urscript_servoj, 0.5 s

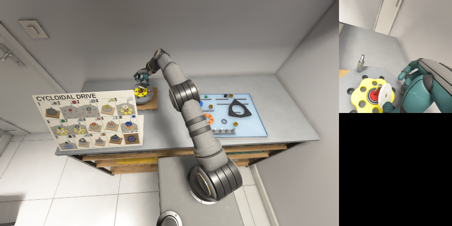R joints -19 59 -13 49 55 61 -53, 601 256 122, -25 20 -95, 63 78 0, 31, tips 13 10 91, 13 69 91, 5 37 63. Torso joints 530. Base. Head -6 57. Camera 11 152 690, 55 -6 -83, -10 -99 0
servoj([-0.3403, 1.0342, -0.2313, 0.8554, 0.9514, 1.0648, -0.9283])
rq_move(157)
set_thumb([0.013, 0.010, 0.091])
set_index([0.013, 0.069, 0.091])
set_middle([0.005, 0.037, 0.063])
set_torso([0.530])
set_base([0.000, 0.000, 0.0000])
set_head([-0.1032, 0.9872])

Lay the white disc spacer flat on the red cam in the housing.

servoj([-0.3197, 1.0693, -0.2195, 0.8090, 0.9594, 1.0964, -0.9297])
set_thumb([0.013, 0.009, 0.091])
set_index([0.013, 0.070, 0.091])
set_middle([0.005, 0.037, 0.064])
